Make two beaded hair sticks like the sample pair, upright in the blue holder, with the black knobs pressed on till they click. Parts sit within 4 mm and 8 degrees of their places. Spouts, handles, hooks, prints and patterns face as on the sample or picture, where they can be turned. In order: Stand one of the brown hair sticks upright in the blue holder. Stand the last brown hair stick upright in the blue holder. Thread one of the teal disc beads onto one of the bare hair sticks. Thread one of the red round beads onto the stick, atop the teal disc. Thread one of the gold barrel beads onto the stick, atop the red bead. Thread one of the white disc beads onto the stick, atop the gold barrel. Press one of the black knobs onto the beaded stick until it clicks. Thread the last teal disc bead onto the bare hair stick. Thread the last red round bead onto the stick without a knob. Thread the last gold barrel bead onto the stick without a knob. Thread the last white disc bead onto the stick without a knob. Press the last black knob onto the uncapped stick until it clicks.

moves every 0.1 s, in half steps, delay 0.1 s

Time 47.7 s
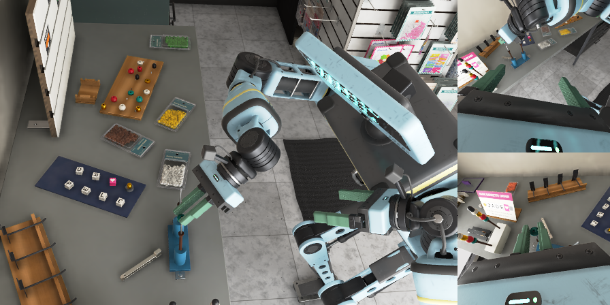C547 R494713401430558459450501586017e532693500 L569693400425550543562529573110e624719322

hold
R500502500
hold
hold
R500510500
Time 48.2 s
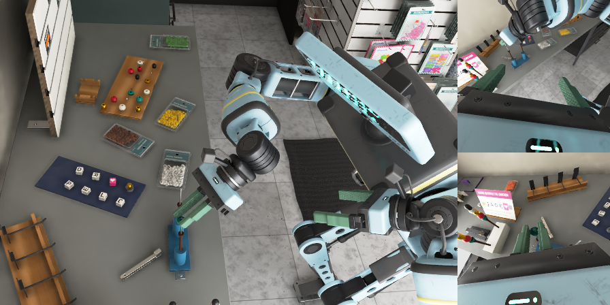C547 R494715401430558459450501586017e532694500 L569693400425550543562529573110e624719322

R500524500
R500538500
R500546500
R500544500e495518507
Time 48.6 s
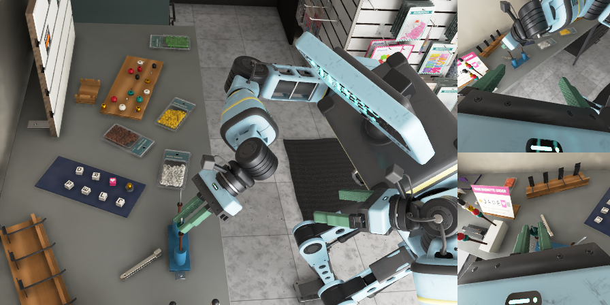C547 R494721401430558458449501586017e531696500 L569693400425550543562529573110e624719322

R498538500e496512503
R498526500
R498518500
R498520500
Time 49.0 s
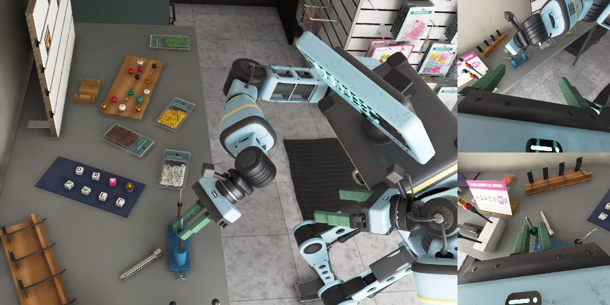C547 R494726401429557458449501586017e531699501 L569693400425550543562529573110e624719322

hold
hold
R498520500503500495511
hold
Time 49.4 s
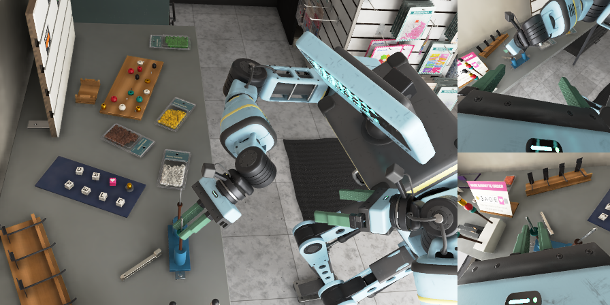C547 R495726401429556458449501586018e530699501 L569693400425550543562529573110e624719322

hold
hold
R502492502
R505484503
